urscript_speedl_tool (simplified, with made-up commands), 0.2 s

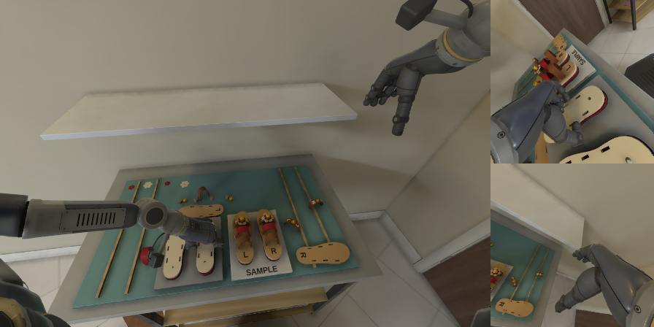R 279 189 353, 0 100 0, 5 0 100, 96, tips 15 -12 123, 21 106 124, 4 106 125, -13 107 122, -28 104 102. L -128 620 269, -3 100 6, -100 -3 -9, 32, tips 16 -15 108, 16 -79 109, 6 -45 62, -10 -43 56, -22 -42 51. Base. Camera 670, 0 68 73, 100 0 0

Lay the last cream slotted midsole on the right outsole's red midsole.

right: speedl(in_tool([0.000, 0.000, 0.000, 0.00, 0.00, 0.00]), a=5)
right: rq_move(0)
right: set_thumb([0.000, 0.000, 0.000])
right: set_index([0.000, 0.000, 0.000])
right: set_middle([0.000, 0.000, 0.000])
right: set_ring([0.000, 0.000, 0.000])
right: set_little([0.000, 0.000, 0.000])
left: speedl(in_tool([0.000, 0.000, 0.000, 0.00, 0.00, 0.00]), a=5)
left: rq_move(211)
left: set_thumb([-0.007, -0.003, -0.001])
left: set_index([0.000, 0.000, 0.000])
left: set_middle([0.000, 0.000, 0.000])
left: set_ring([0.000, 0.000, 0.000])
left: set_little([0.000, 0.000, 0.000])
set_base([0.000, 0.000, 0.00])
